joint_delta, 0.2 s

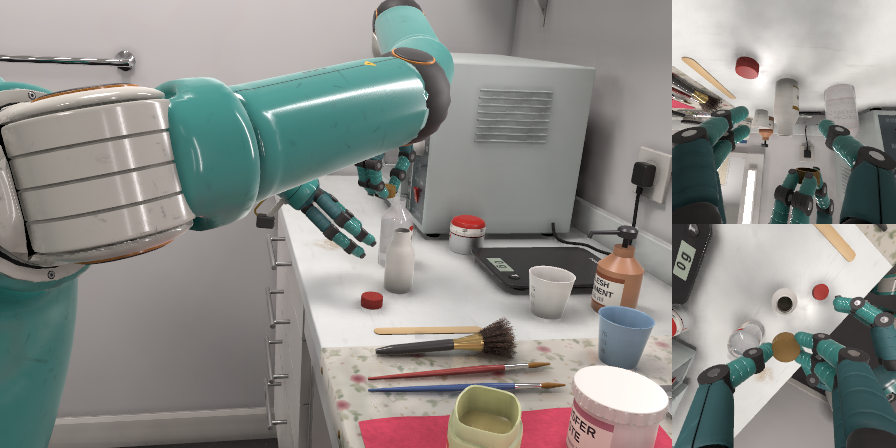R joints 117 37 -60 50 84 -105 -135, 651 -114 154, -1 0 -100, -99 12 1, 20, tips 0 -19 144, 12 19 146, -12 18 146. L joints 72 13 -23 100 -148 79 95, 594 -104 90, 51 -60 -62, 76 65 0, 77, tips 0 48 146, 12 -47 147, -12 -47 147. Torso joints 382. Camera -157 -589 384, 78 55 -30, 58 -81 5

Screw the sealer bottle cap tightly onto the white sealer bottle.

R484530506537503497353485t500530483i500474488m500476489 L501494496479495482495501t500500500i500500500m500500500 T502
